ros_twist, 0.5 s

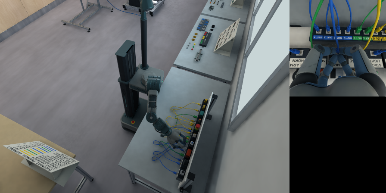R 552 -498 163, 75 1 -66, 46 72 53, 9, tips 0 -19 156, 18 0 157, 0 9 152, -10 0 152. Base. Camera 497 -1027 1385, -25 54 -81, 91 41 -1

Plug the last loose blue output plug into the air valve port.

twist: {linear: {x: 0.011, y: 0.000, z: 0.000}, angular: {x: 0.00, y: 0.00, z: 0.00}}
gripper: {position: 0.001}
thumb: {thumb_x: 0.000, thumb_y: 0.000, thumb_z: 0.000}
index: {index_x: 0.000, index_y: 0.000, index_z: -0.002}
middle: {middle_x: 0.000, middle_y: 0.000, middle_z: 0.000}
ring: {ring_x: 0.000, ring_y: 0.000, ring_z: 0.000}
cmd_vel: {linear: {x: 0.000, y: 0.000}, angular: {z: 0.000}}
